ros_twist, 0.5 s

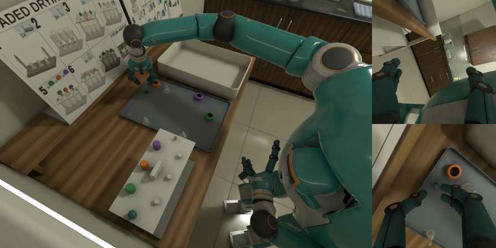R 586 -499 76, 3 -19 -98, -98 -17 0, 26, tips 0 -22 145, 12 21 146, -12 21 146. L 159 -140 45, -31 -94 -12, -40 1 92, 126, tips 0 75 145, 12 -74 147, -12 -74 147. Base. Camera 472 116 630, -8 -56 -82, -100 8 4

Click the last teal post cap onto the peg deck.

right_twist: {linear: {x: -0.001, y: -0.003, z: -0.018}, angular: {x: -0.01, y: 0.01, z: 0.00}}
right_gripper: {position: 0.026}
right_thumb: {thumb_x: 0.000, thumb_y: 0.000, thumb_z: 0.000}
right_index: {index_x: 0.000, index_y: 0.000, index_z: 0.000}
right_middle: {middle_x: 0.000, middle_y: 0.000, middle_z: 0.000}
left_twist: {linear: {x: 0.000, y: 0.000, z: 0.000}, angular: {x: 0.00, y: 0.00, z: 0.00}}
left_gripper: {position: 0.126}
left_thumb: {thumb_x: 0.000, thumb_y: 0.000, thumb_z: 0.000}
left_index: {index_x: 0.000, index_y: 0.000, index_z: 0.000}
left_middle: {middle_x: 0.000, middle_y: 0.000, middle_z: 0.000}
cmd_vel: {linear: {x: 0.000, y: 0.000}, angular: {z: 0.000}}
